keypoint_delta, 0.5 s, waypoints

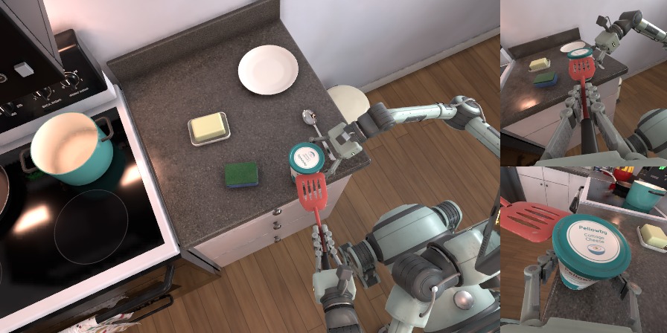R 81 949 368, -81 47 -37, -41 1 91, 80. L 108 880 168, -9 37 92, 99 -2 11, 8. Camera 1007, -7 93 37, 100 7 0

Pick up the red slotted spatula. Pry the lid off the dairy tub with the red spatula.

R500502498498503506501500497 L501503497492486505507486507
